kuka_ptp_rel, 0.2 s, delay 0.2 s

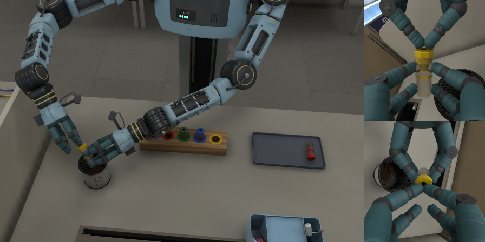R joints 72 60 -74 78 109 -56 -24, 617 -281 187, 41 53 -74, 70 34 62, 0, tips 19 -8 128, 19 6 128, -19 12 131, -19 -12 131. L joints 49 -11 -59 48 56 -11 28, 622 -230 152, 58 -78 -24, -70 -34 -62, 17, tips 19 16 130, 19 -17 131, -19 -17 131, -19 16 130. Torso joints 668. Base. Camera 1200 158 1052, -64 -13 -75, -20 98 0

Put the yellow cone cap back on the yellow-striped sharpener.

R: PTP_REL {A1 0.55, A2 1.50, A3 0.39, A4 1.16, A5 0.43, A6 -0.99, A7 0.13}
R: GRIP(19.8)
R: SET_thumb({thumb_x 0.0, thumb_y -0.9, thumb_z 0.4})
R: SET_index({index_x 0.0, index_y 3.1, index_z 0.6})
L: PTP_REL {A1 1.28, A2 0.75, A3 -2.66, A4 -0.85, A5 5.22, A6 1.45, A7 -2.28}
L: GRIP(2.3)
